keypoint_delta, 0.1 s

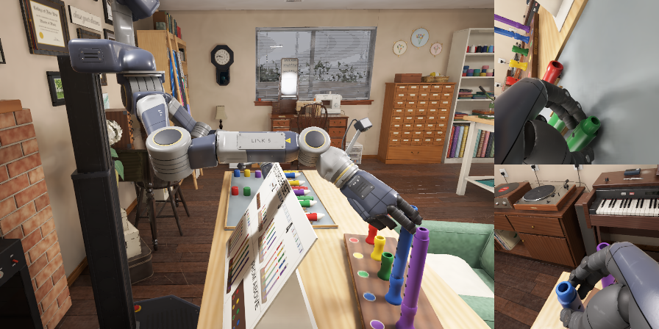R 315 277 536, 74 66 11, 13 2 -99, 17, tips 15 29 124, 24 61 125, 5 61 125, -10 43 56, -22 42 51. L 122 472 1105, 43 90 -6, -2 7 100, 29, tips 15 -25 124, 23 -69 125, 6 -69 125, -10 -40 66, -21 -39 60. Base. Camera 496, 0 29 96, 100 1 0

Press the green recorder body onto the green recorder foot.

R500500500502500486498500515t502525491i498489496m500486493r500500501l501499500 L500500501500500504500499495t500500500i500500500m500500500r500500500l500500500 B500500500
